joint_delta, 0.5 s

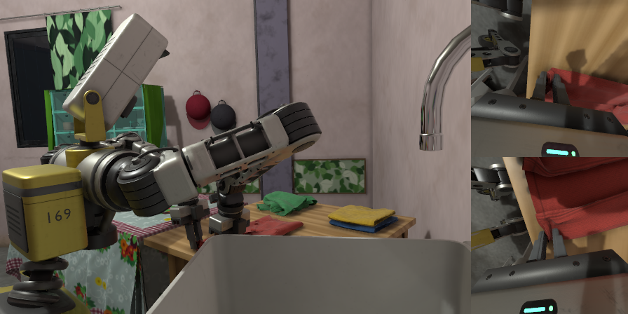R joints 114 34 -127 124 -88 50 -10, 350 -95 15, 5 17 -98, 100 5 6, 14. L joints 96 29 -107 121 84 -67 5, 345 40 16, 6 -15 -99, 100 5 5, 14. Torso joints 236. Base. Camera -309 -838 400, 68 72 -12, 72 -69 -5

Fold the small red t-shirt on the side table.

R494496502487511505487493 L497501499494499502494493 B500500500
